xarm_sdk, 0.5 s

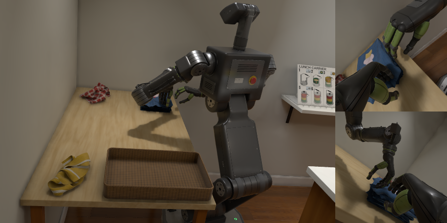R 425 55 83, 23 66 -71, 23 67 70, 30, tips 15 25 124, 21 69 126, 4 69 125, -13 70 122, -28 71 110. L 397 153 66, -19 11 -98, -92 34 21, 37, tips 15 -21 125, 21 -72 126, 4 -73 126, -12 -73 122, -28 -75 110. Base. Camera -1130 977 722, 81 -45 -38, -43 -89 13
right.set_servo_cartesian([424.8, 55.4, 83.0, 135.4, 0.1, 160.7])
right.set_gripper_position(262)
right.move_thumb(15.3, 24.5, 123.9)
right.move_index(21.1, 69.1, 125.5)
right.move_middle(4.2, 69.1, 125.0)
right.move_ring(-12.9, 69.6, 122.1)
right.move_little(-27.6, 71.0, 109.6)
left.set_servo_cartesian([396.7, 152.8, 65.8, 167.6, 2.2, -110.9])
left.set_gripper_position(327)
left.move_thumb(15.2, -20.7, 124.8)
left.move_index(20.8, -72.5, 125.5)
left.move_middle(3.8, -72.8, 125.5)
left.move_ring(-12.4, -73.4, 121.7)
left.move_little(-27.8, -74.7, 109.5)
base.move(0.0, 0.0, 0.0)

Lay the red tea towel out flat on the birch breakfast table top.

right.set_gripper_position(261)
right.move_thumb(15.2, 23.8, 124.4)
right.move_index(20.9, 68.7, 125.3)
right.move_middle(3.9, 69.7, 124.8)
right.move_ring(-12.8, 69.4, 122.3)
right.move_little(-27.5, 71.1, 109.6)
left.set_servo_cartesian([405.0, 179.3, 133.8, 172.7, 1.8, -109.3])
left.set_gripper_position(325)
left.move_thumb(15.1, -21.0, 124.8)
left.move_index(20.8, -72.3, 125.5)
left.move_ring(-12.3, -73.5, 121.7)
left.move_little(-27.8, -74.6, 109.5)
